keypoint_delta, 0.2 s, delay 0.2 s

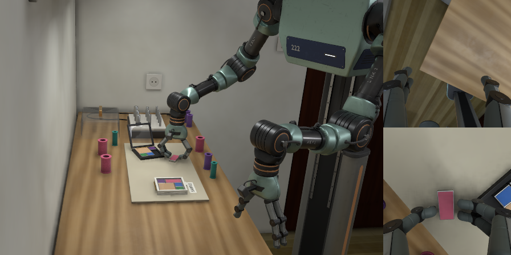R -18 701 1641, -1 100 0, -96 -1 28, 34, tips 0 -26 130, 12 25 130, -12 25 130. L 206 573 948, 0 100 0, -60 0 80, 126, tips 0 75 145, 12 -74 147, -12 -74 147. Base. Camera 717, 2 33 95, 100 -7 0

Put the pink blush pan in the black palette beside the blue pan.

R500500500487500504513500496t500505499i500492500m500494500 L500500500 B500500500
